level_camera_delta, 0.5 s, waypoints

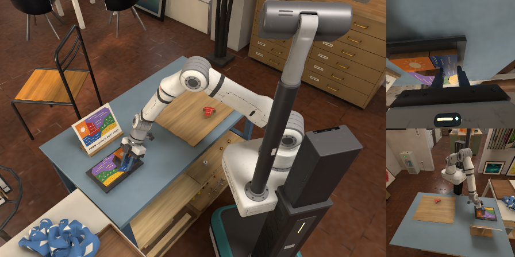R -300 1103 776, -38 82 -42, 75 0 -66, 30. Base. Camera 1138, 0 74 67, 100 0 0

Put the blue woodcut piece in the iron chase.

R502501501500501500512 B500500500
